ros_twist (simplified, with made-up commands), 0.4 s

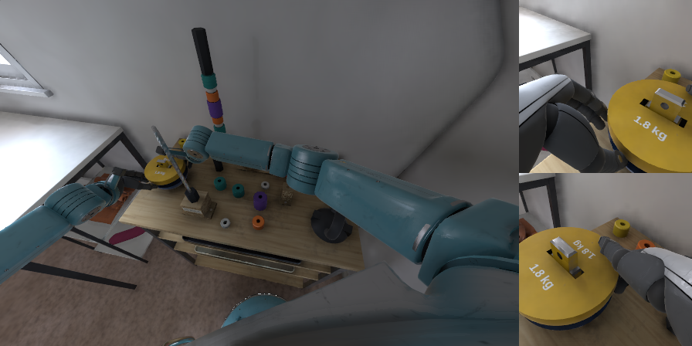R 608 106 51, -12 48 -87, 97 -12 -20, 0, tips 64 96 79, 23 81 105, 4 84 111. L 602 219 60, 30 -58 -76, -83 -54 9, 41, tips 13 -19 125, 20 -76 126, 4 -74 125. Base. Camera 159 -24 533, 59 -20 -78, -32 -95 0

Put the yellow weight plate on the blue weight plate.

right_twist: {linear: {x: 0.003, y: -0.015, z: -0.014}, angular: {x: 0.01, y: 0.02, z: -0.01}}
right_gripper: {position: 0.000}
right_thumb: {thumb_x: 0.000, thumb_y: 0.000, thumb_z: 0.000}
right_index: {index_x: 0.000, index_y: 0.000, index_z: 0.000}
right_middle: {middle_x: 0.000, middle_y: 0.000, middle_z: 0.000}
left_twist: {linear: {x: -0.006, y: 0.014, z: -0.011}, angular: {x: 0.00, y: 0.01, z: -0.01}}
left_gripper: {position: 0.037}
left_thumb: {thumb_x: -0.003, thumb_y: -0.008, thumb_z: 0.001}
left_index: {index_x: 0.002, index_y: 0.001, index_z: 0.001}
left_middle: {middle_x: 0.000, middle_y: 0.003, middle_z: 0.000}
cmd_vel: {linear: {x: 0.000, y: 0.000}, angular: {z: 0.000}}
